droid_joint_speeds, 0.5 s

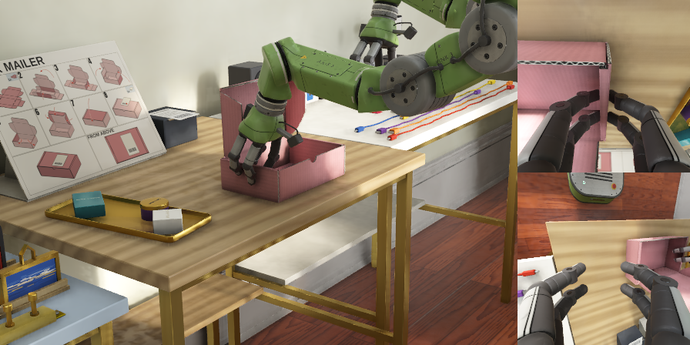R joints 15 11 60 38 80 -147 -37, 570 -241 952, 0 34 -94, 2 94 34, 49, tips 18 -33 146, 18 32 147, -18 33 146, -18 -33 146. L joints -7 -5 53 50 24 -90 -57, 614 142 829, 37 -1 -93, 1 100 0, 4, tips 19 10 146, 18 -10 147, -18 -10 146, -18 10 146. Torso joints 727. Base. Camera -415 1338 1316, 61 -73 -29, -77 -64 -3

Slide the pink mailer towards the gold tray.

[0.00, 0.00, 0.01, 0.00, 0.00, 0.00, 0.00, 0.60, 0.000, 0.000, 0.000, 0.000, 0.000, 0.000, 0.000, 0.000, 0.000, 0.000, 0.000, 0.000, 0.20, 0.70, -0.41, -0.47, -0.02, 0.24, -0.29, 1.00, 0.000, 0.000, 0.000, 0.000, 0.000, 0.000, 0.000, 0.000, 0.000, 0.000, 0.000, 0.000, 0.000, 0.000, 0.000, 0.000]
